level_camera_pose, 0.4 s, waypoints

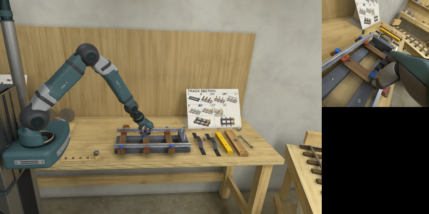R -74 669 1227, -20 95 25, 97 16 18, 6, tips 15 33 124, 15 62 125, 7 45 63. Base. Camera 781, 1 37 93, 100 -4 0
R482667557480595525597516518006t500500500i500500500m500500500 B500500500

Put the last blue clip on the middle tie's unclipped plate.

R486670541483595527599516507000t501510497i501489497
